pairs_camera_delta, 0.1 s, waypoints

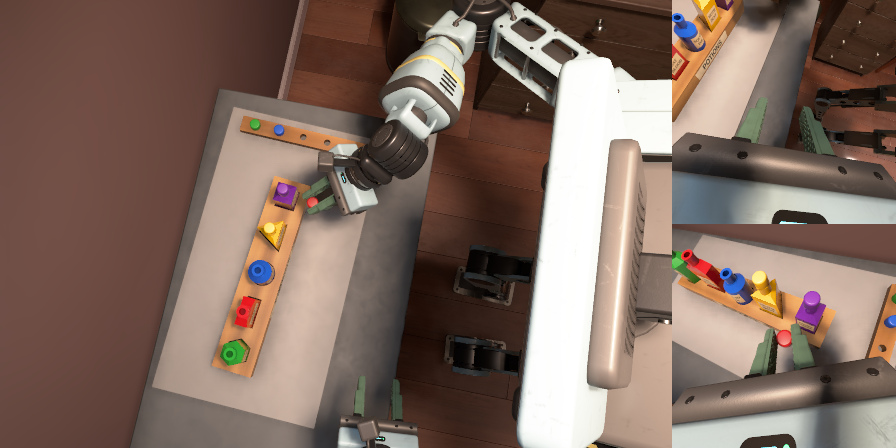R -41 -40 972, -65 36 67, -33 -93 17, 19. L 67 257 854, 9 -57 82, 99 10 -3, 42. Base. Camera 1076, -1 -17 -98

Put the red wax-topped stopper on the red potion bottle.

R: position x=-25 y=+45 z=-21 rotation rx=+0.4 ry=-0.2 rz=+0.1 grip=-19 | L: position x=+0 y=+1 z=+0 rotation rx=+0.1 ry=+0.0 rz=+0.0 | base forward=-1 left=+0 turn_left=+0.0
